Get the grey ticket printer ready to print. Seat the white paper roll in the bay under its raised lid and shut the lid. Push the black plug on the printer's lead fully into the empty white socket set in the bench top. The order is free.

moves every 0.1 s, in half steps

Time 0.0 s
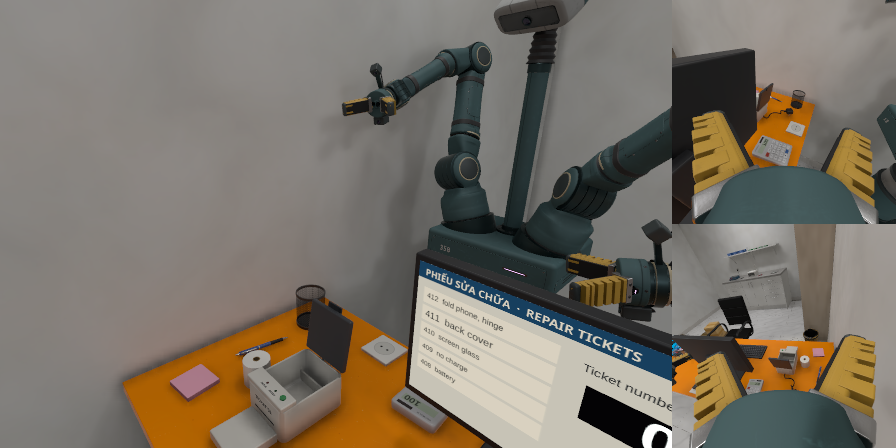C519 R519508499451519415414504550087e609472586 L596567389412515545546503589087e665497417

R500500500500500500460
R505512491503496499460
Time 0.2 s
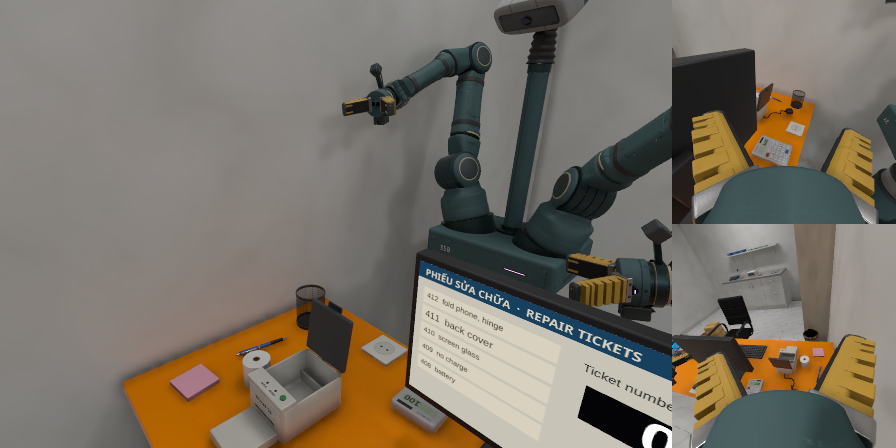C519 R519508499452519415413504550087e609472586 L596567389412515545546503589087e665497417

R514530478507490499460
R525550463513484498464
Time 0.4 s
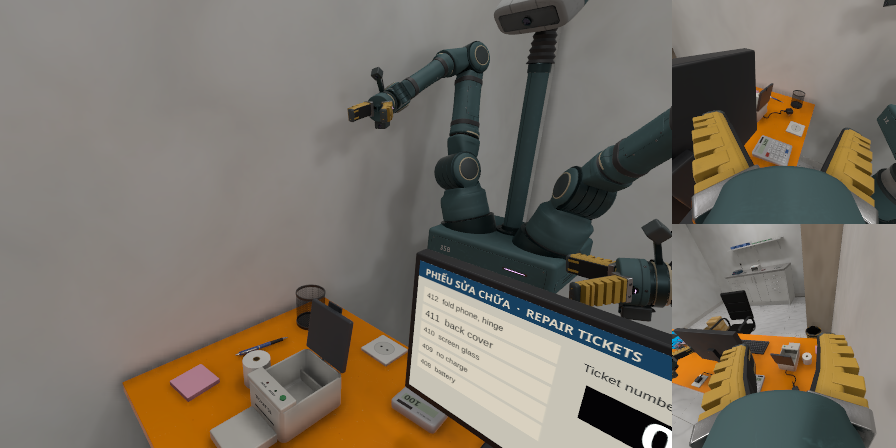C519 R521512496456522413411503546051e607472586 L596567389412515545546503589087e665497417

R531566451516480495500
R535578444520478497500
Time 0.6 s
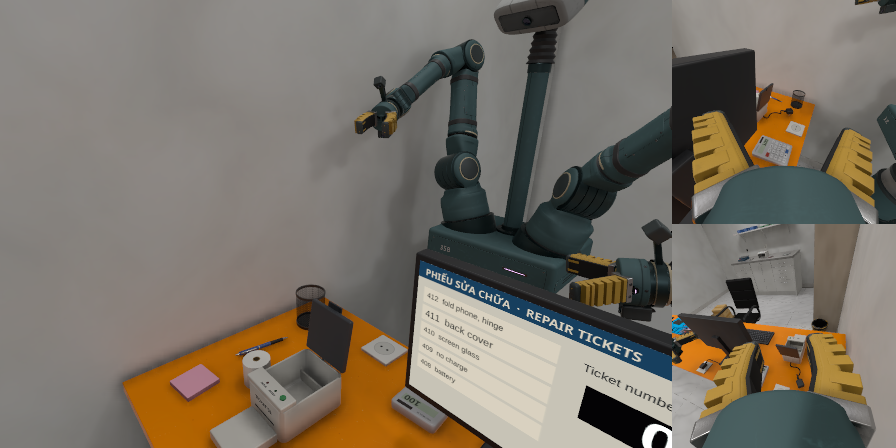C519 R524520490463529412408501539048e602471584 L596567389412515545546503589087e665497417

R534582441521476495500
R526582439521480495500
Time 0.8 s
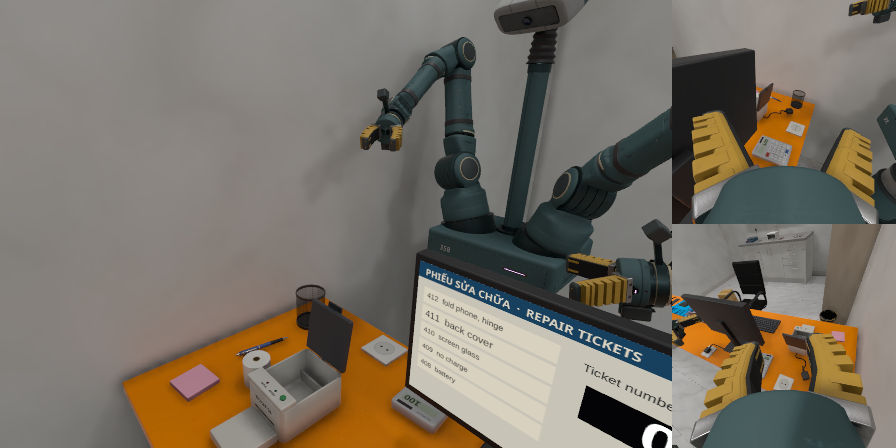C519 R528529484471536411405500531048e594469581 L596567389412515545546503589087e665497417

R516584438523484495500
R506584435526488494500
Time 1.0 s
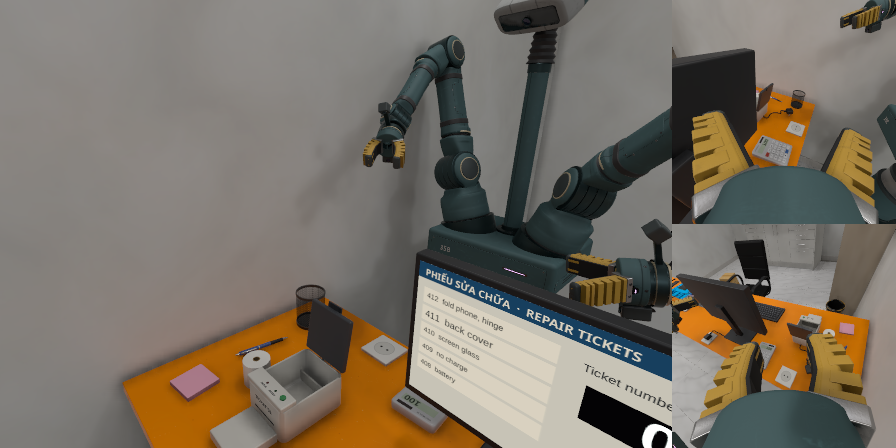C519 R529538477477545414403500526048e584469577 L596567389412515545546503589087e665497417

R495580434525494496500
R488572439524498497500
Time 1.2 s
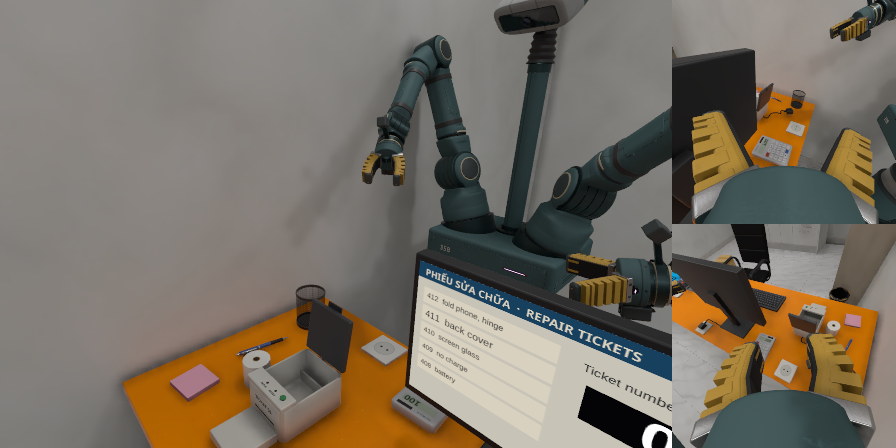C519 R528547469479553418403499524048e573470571 L596567389412515545546503589087e665497417

R484560450523502496500
R481552455520504497500
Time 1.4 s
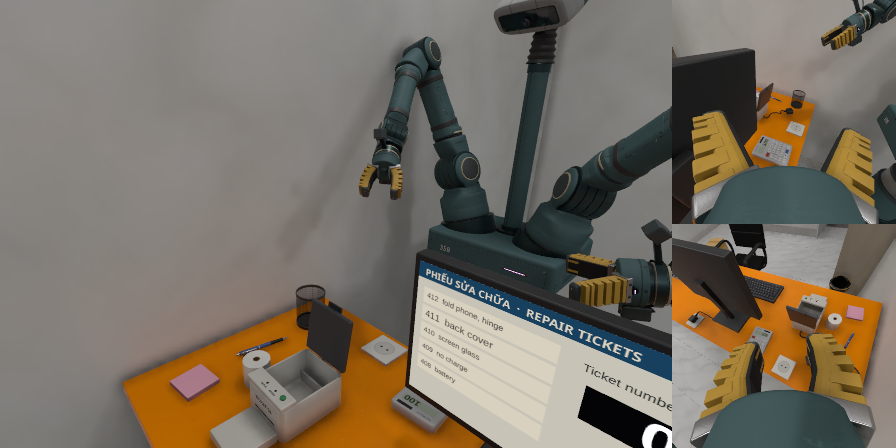C519 R526553464480560423403498524048e564472565 L596567389412515545546503589087e665497417

R482554458520504497500
R483558461523504496500
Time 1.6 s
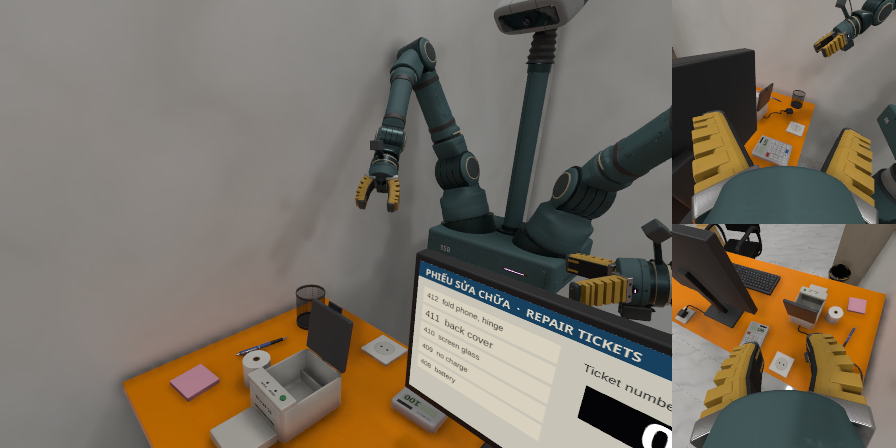C519 R524560459480566428403498525048e558473557 L596567389412515545546503589087e665497417

R480558466523506496500
R476572473526508494500
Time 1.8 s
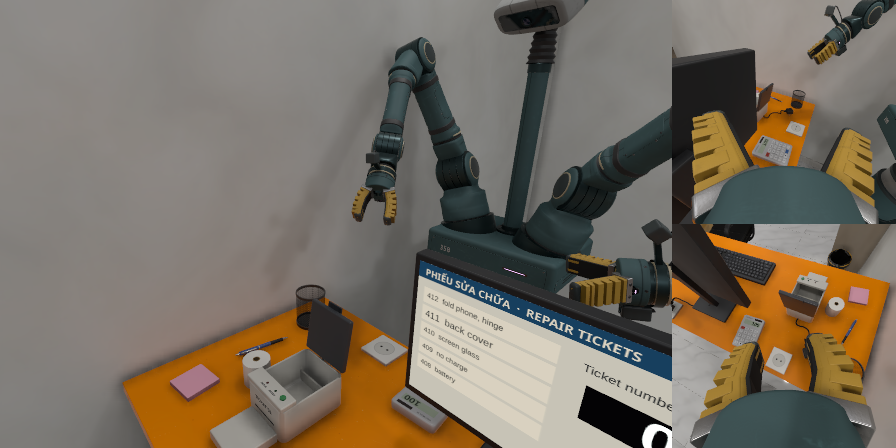C519 R522567456479573435404497527048e556474548 L596567389412515545546503589087e665497417

R473588483532510492500
R472600496534508491500
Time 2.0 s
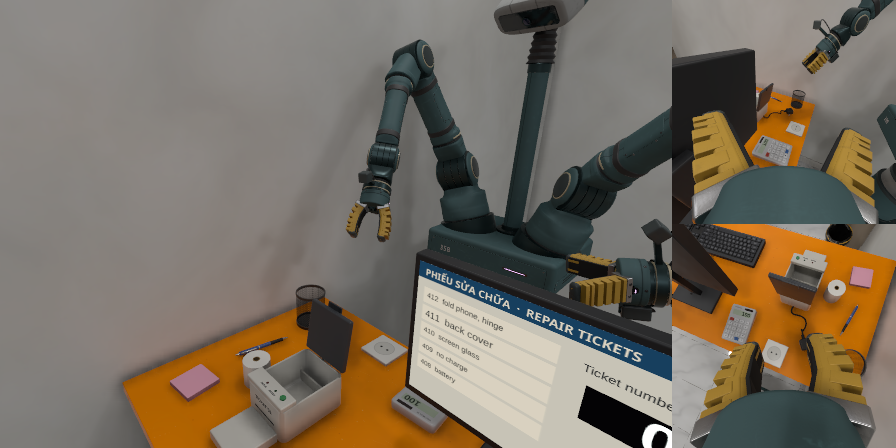C519 R519577454480581445405497530048e553477539 L596567389412515545546503589087e665497417

R475602504534508489500
R473600508532504488500
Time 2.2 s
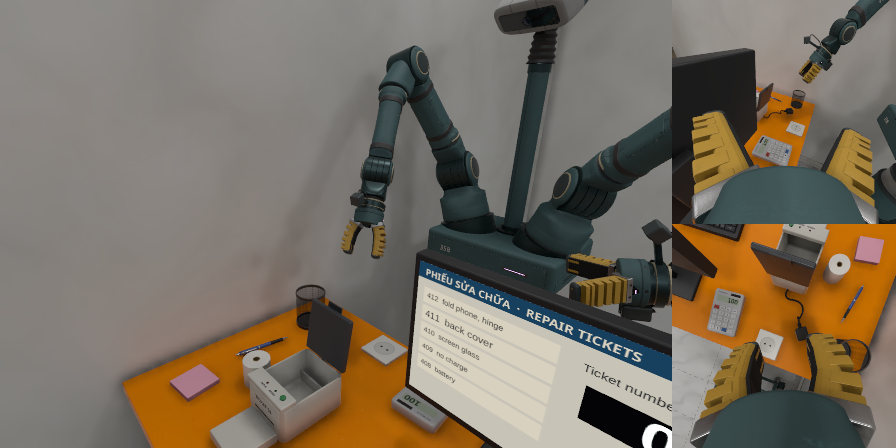C519 R516589455483588457405498532048e548482531 L596567389412515545546503589087e665497417

R470600504531500490500
R466602500530494491500
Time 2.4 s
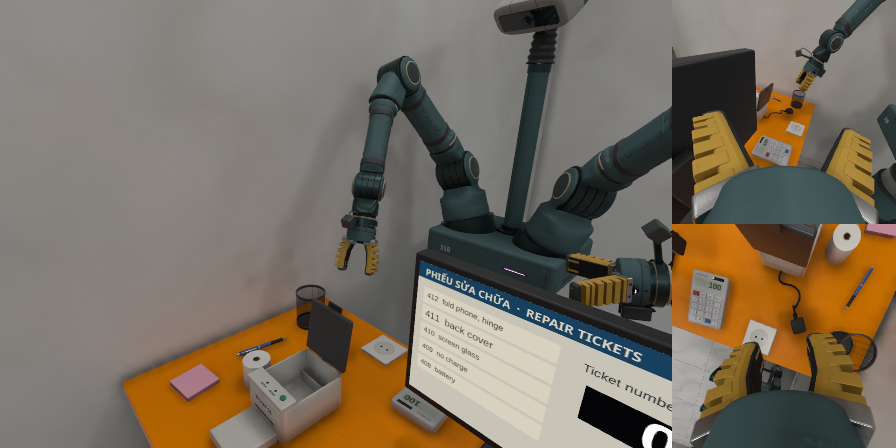C519 R513600455487593467405498531048e542488525 L596567389412515545546503589087e665497417

R464598494525488491500
R463594493523486492500
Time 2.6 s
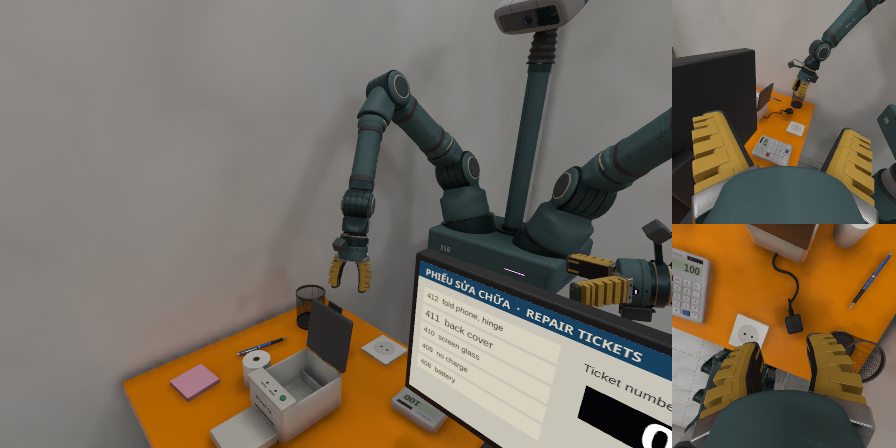C519 R509611455492597476403499526048e534497520 L596568389412515545546503589087e665497417

R464586491520486493500
R473570492516488495500
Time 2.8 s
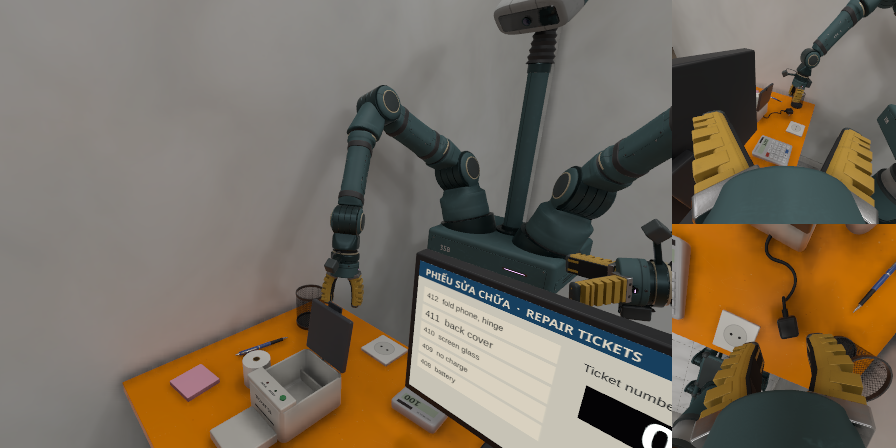C519 R505620454496598483402500521048e528507516 L596567389412515545546503589087e665497417

R481550494511490497500
R488526498505494498500
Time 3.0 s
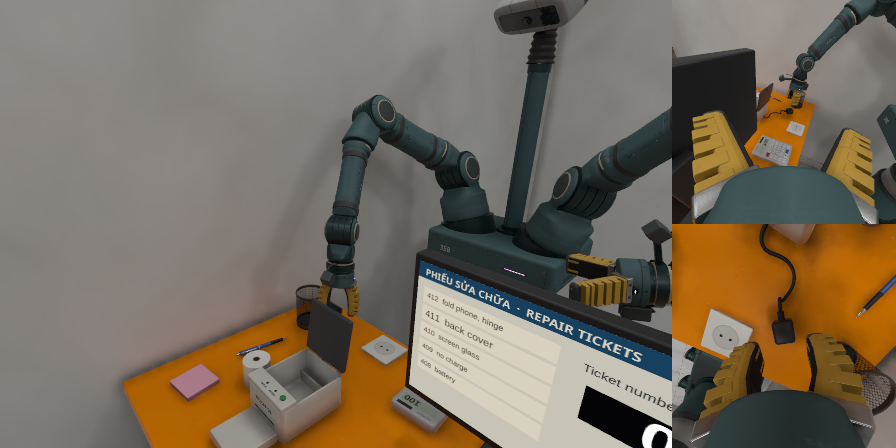C519 R503625453498599486402500517048e525513514 L596567389412515545546503589087e665497417

hold
hold
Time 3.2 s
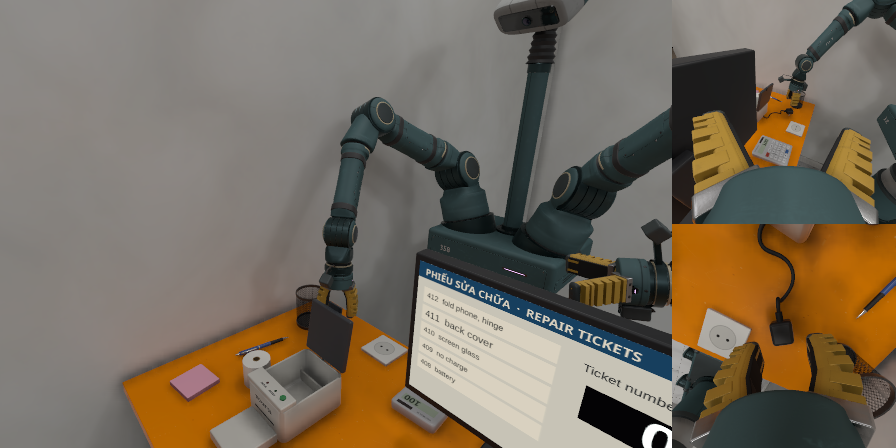C519 R503625453498599486401500517048e525515514 L596567389412515545546503589087e665497417

hold
R503520499
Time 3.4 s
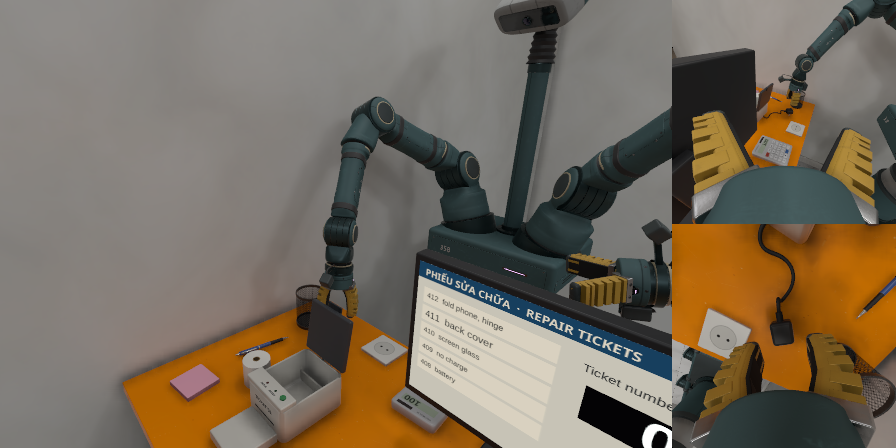C519 R503625453497599486401500517048e525514514 L596567389412515545546503589087e665497417

R505544498
R505560498502500501500
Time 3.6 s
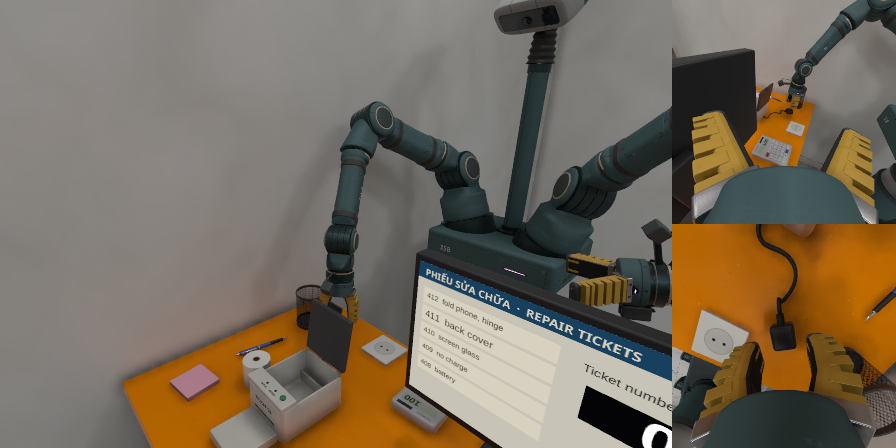C519 R503631453498599486402500517048e524517512 L596567389412515545546503589087e665497417

R505564498
R504556500
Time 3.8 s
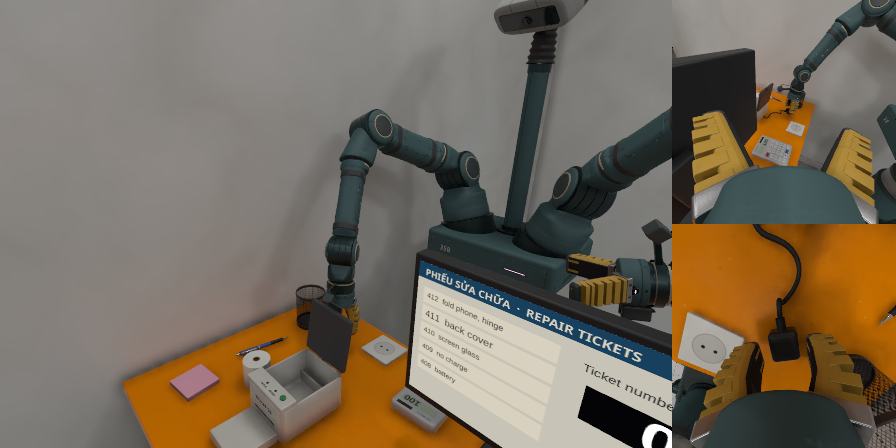C519 R504638453497599487401500517048e523522509 L596567389412515545546503589087e665497417

R500540500
R499520502
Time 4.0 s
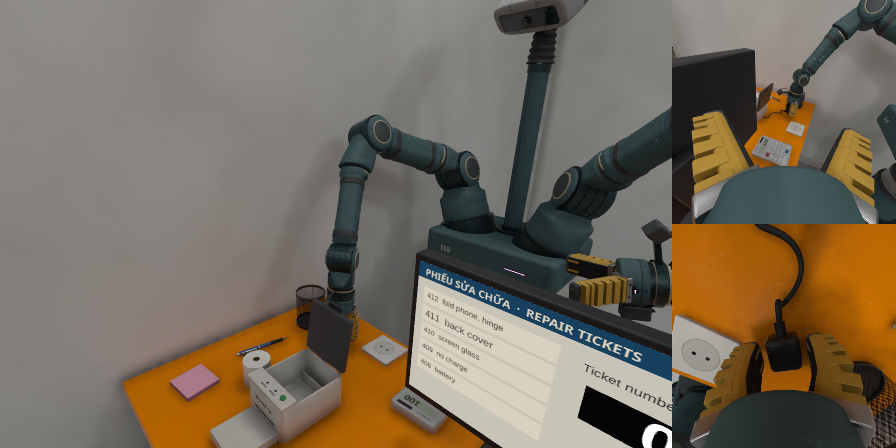C519 R504641453497599487401499517048e523525508 L596567389412515545546503589087e665497417

hold
R500500500
hold
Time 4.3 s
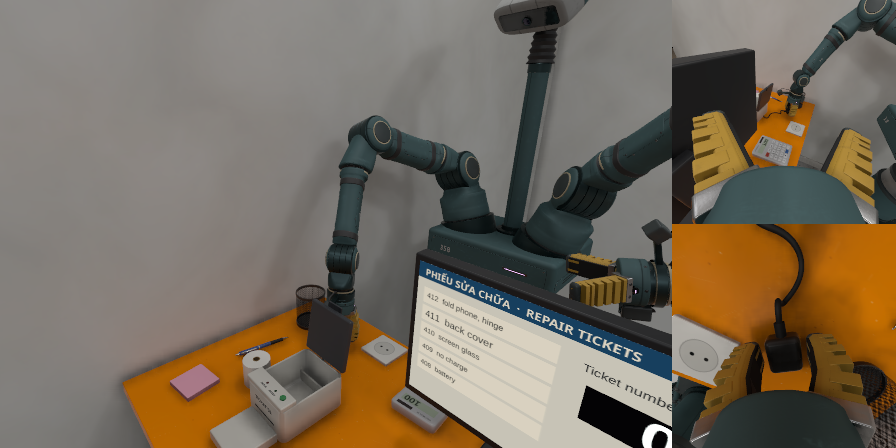C519 R504642453497599487401499517048e523526507 L596567389412515545546503589087e665497417

R500500500500500500460
R500500500500500500460
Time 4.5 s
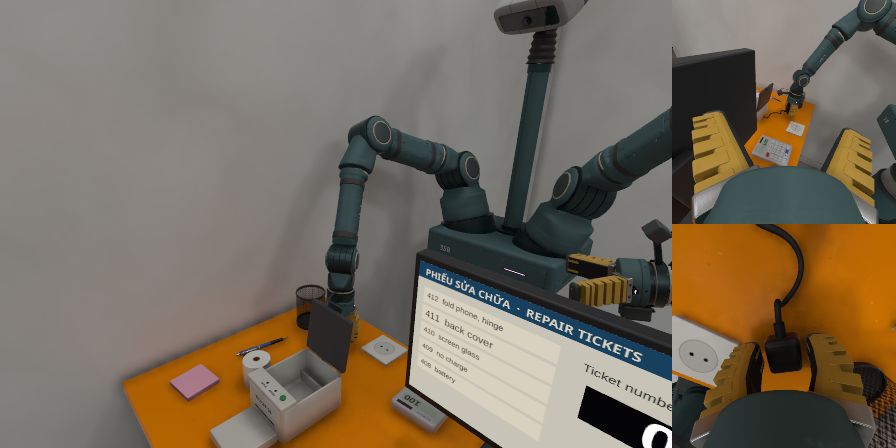C519 R504642453497599487401499517048e523526507 L596567389412515545546503589087e665497417

R500500500500498500460
hold
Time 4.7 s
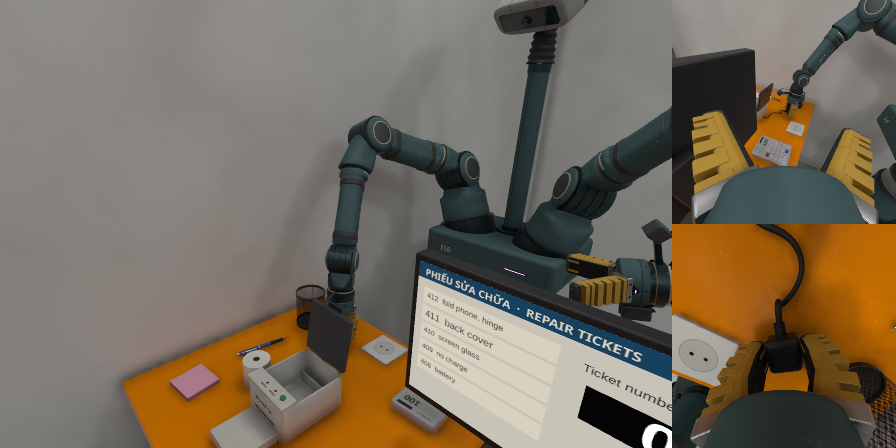C519 R504642453497599487401499516035e523526507 L596567389412515545546503589087e665497417

R500500500500500500464
hold
